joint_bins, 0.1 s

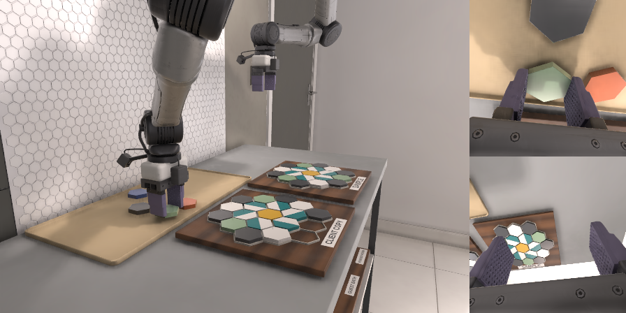R joints 14 57 -64 137 35 -88 71, 230 -231 266, 0 0 -100, 0 -100 0, 94. L joints -9 45 -46 93 27 -55 41, 217 323 31, 0 0 -100, -1 -100 0, 47. Torso joints 678. Base. Camera -243 872 309, 46 -86 -23, -88 -47 0

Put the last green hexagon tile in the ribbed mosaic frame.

128 128 128 128 128 128 128 255 121 132 129 138 123 126 134 100 128 128 128 128
